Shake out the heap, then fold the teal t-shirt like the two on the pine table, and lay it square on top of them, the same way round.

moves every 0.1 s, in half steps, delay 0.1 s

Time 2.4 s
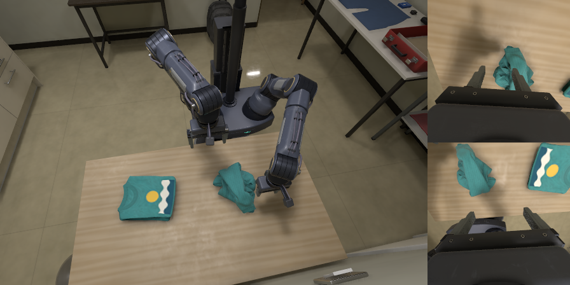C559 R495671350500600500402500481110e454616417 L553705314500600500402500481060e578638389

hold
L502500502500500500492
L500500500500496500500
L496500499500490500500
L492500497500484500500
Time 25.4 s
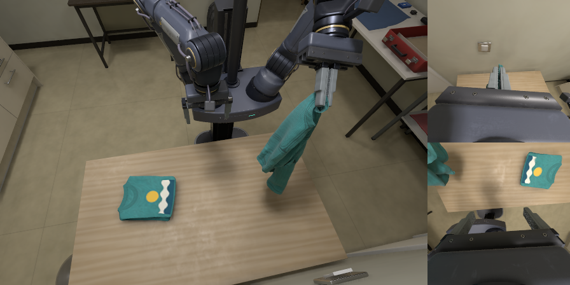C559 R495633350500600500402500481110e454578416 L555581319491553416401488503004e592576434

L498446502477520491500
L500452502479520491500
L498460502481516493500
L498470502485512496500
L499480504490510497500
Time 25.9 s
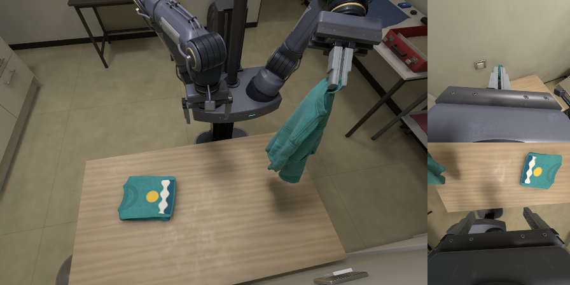C559 R495633350500600500402500481110e454578416 L554568318479537409403498522004e596576438

L501488504
hold
hold
hold
hold
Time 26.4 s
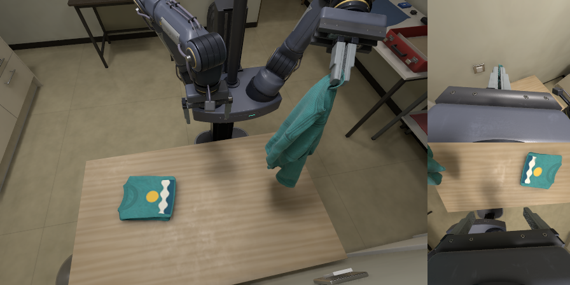C559 R495633350500600500402500481110e454578416 L554567318477535409403500525004e597576438

hold
L499500504
hold
hold
hold
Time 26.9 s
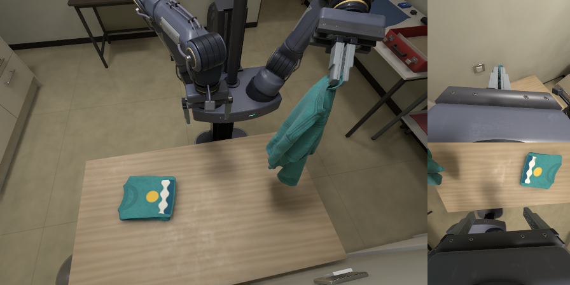C559 R495633350500600500402500481110e454578416 L554567318477535409403500525004e597576438

E504497
E521483
E543465
E556454
E547461
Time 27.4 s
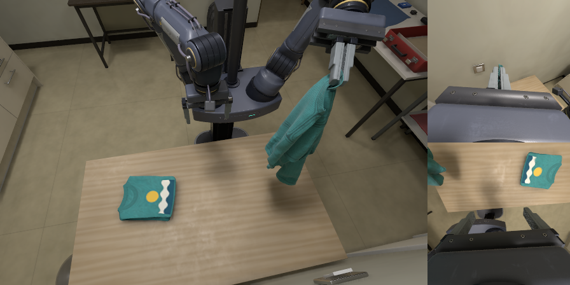C559 R495633350500600500402500481110e454578416 L554567318477535409403500525004e597576438

hold
hold
hold
hold
hold
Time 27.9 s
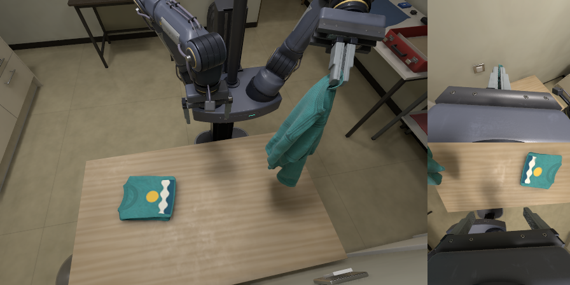C559 R495633350500600500402500481110e454578416 L554567318477535409403500525004e597576438

hold
hold
hold
hold
hold
R502500498496496498460
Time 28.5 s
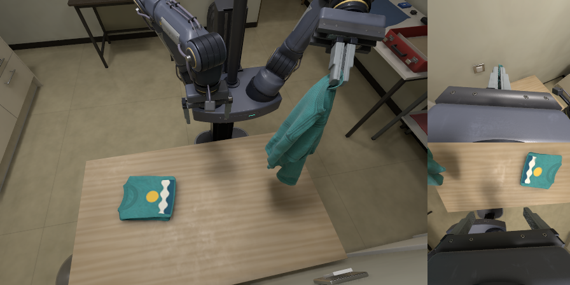C559 R495633350500600500402500481110e454578416 L554567318477535409403500525004e597576438

R505502494494494495460
R505504490491490491460
R507506487487484487500
R510508483485482484460
R510510479484480484473
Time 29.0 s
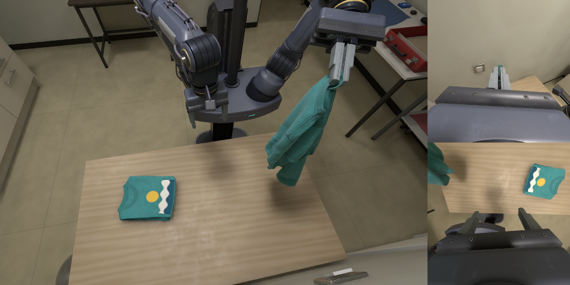C559 R497635347508599493404506471080e453578419 L554567318477535409403500525004e597576438

R510508477484478484500
R510508479484478482500
R510508479484480482500
R510508481484480484500
R512506481482478482500
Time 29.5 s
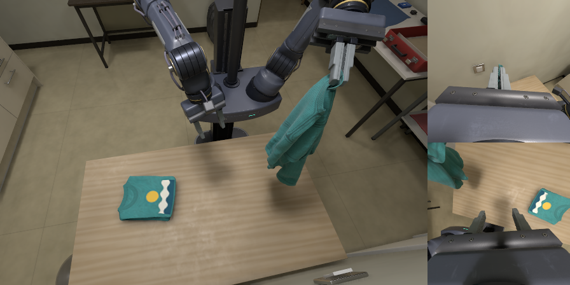C559 R499637340527595481414515451060e452578422 L554567318477535409403500525004e597576438

R510506481482480482500
R510506481484480482500
R512508481484478482500
R512508481484478484500
R512508481484478484500
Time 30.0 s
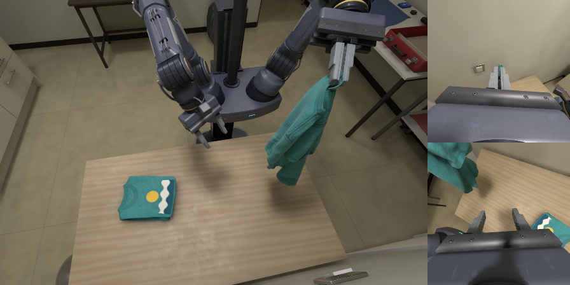C559 R503640333548584474430518431060e451578422 L554567318477535409403500525004e597576438

R512506483484478482500
R512506483482478482500
R510506481482480482500
R510506483484480482500
R510504483482478484500
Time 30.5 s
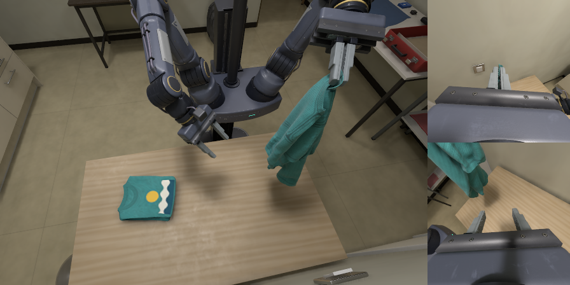C559 R505642328565571473447517417060e451579419 L554567318477535409403500525004e597576438

R510504483482478484500
R510506483484478482500
R510506485484480482500
R512506485482480482500
R512504485482478484500
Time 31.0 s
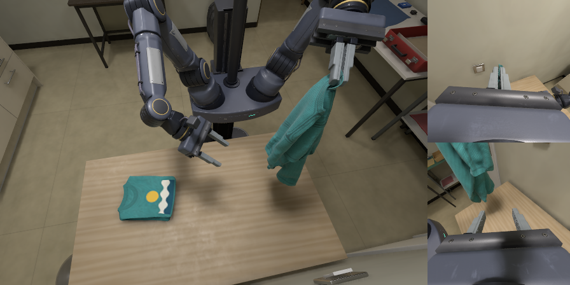C559 R508644323582554478469509405060e449583407 L554567318477535409403500525004e597576439

R509504487485480486500
R507504491487484487500
R505502492491488489500
R504502496493492493500
hold
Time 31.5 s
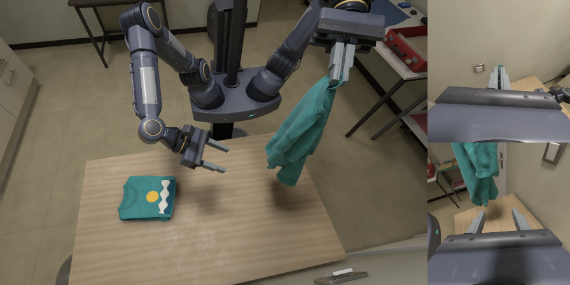C559 R510645319589543485483500401060e447587398 L554567318477535409403500525004e597576439

hold
R502498502500500500500
hold
R500498502
R500494504500498498500 L502498502500504500500
R500490504 L500498504500508500500
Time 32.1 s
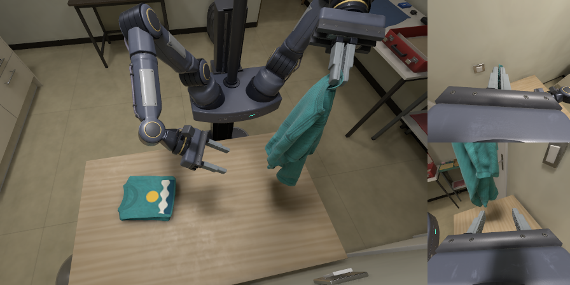C559 R510645319589542485484500401060e447587398 L554567318477535409403500525004e597576439

R502484502500496498500 L500498504498514500500
R502478504500494498500 L499498506498518500500
R500474504500494496500 L499500506500522500500
R500472504498494496500 L497500506500524500500
R500472504498492496500 L497500506500526500500
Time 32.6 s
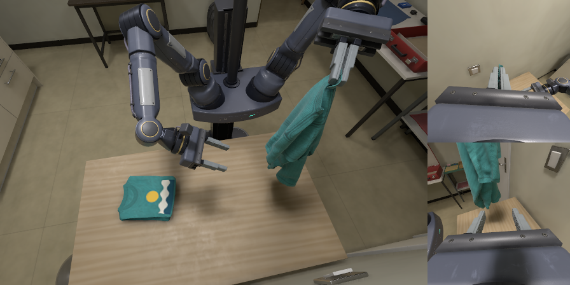C559 R510641319591540489488501401060e447587398 L554567319464534413407500538004e599577438

R500470504500492496500 L495498506500526500500
R498470502500494496500 L497498506500526500500
R498470504499494494500 L497498508500526500500
R500470504499492494500 L499498508500526500500
R500472504500492496500 L499498508500526500500
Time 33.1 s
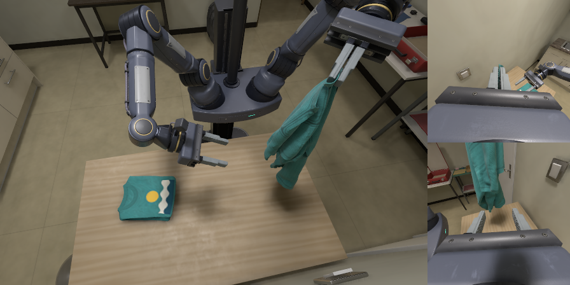C559 R509633320593536495494501400060e446588397 L553567320445535424419500559004e603579434

R500472504500494496500 L499498508498526500500
R500470504500494496500 L499498508498526500500
R500470504500492496500 L499498508500526500500
R500472504499492494500 L499500508500524500500
R498470502499494494500 L497500508500526500500
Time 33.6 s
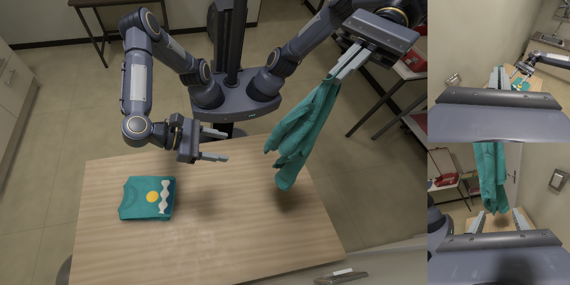C559 R509625320595532502502501400060e446589395 L552567321426534442438500579003e605582424

R498470504500494496500 L499498508500526500500
R500472504500494496500 L499498508500526500500
R500472504498494496500 L501500508500524500500
R500474504498494496500 L499500508500522500500
R500478504500494496500 L499498508500520502500
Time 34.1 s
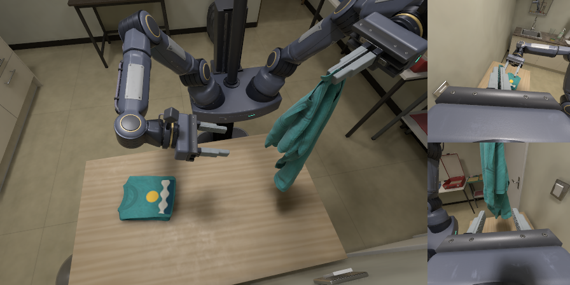C559 R508618320596528507507500400060e446590394 L552567322416535459456500590003e605587414

R500482504500496496500 L499498508500516502500
R500486504500496498500 L501500506500510500500
hold
L500498504500502500500
hold
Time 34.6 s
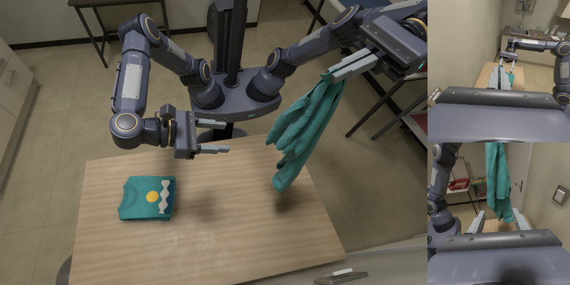C559 R508614320596526511511500401060e446591392 L552567323411534469467500595003e604590407

hold
hold
hold
R502498504
L501498506
